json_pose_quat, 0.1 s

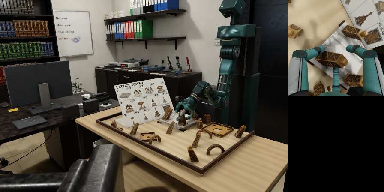R 466 -113 83, 6 -58 -81, -95 -28 13, 66, tips 0 -42 152, 35 20 152, -36 21 152. Base. Camera 1526 736 594, -64 -72 -26, -74 67 -4
{"arm": {"position": [0.466, -0.113, 0.083], "rotation": [0.231, 0.775, -0.552, 0.203], "gripper": 0.066, "thumb": [0.000, -0.042, 0.152], "index": [0.035, 0.020, 0.152], "middle": [-0.036, 0.021, 0.152]}, "base": [0.000, 0.000, 0.000]}

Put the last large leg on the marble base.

{"arm": {"position": [0.462, -0.117, 0.092], "index": [0.035, 0.020, 0.153], "middle": [-0.036, 0.020, 0.153]}}
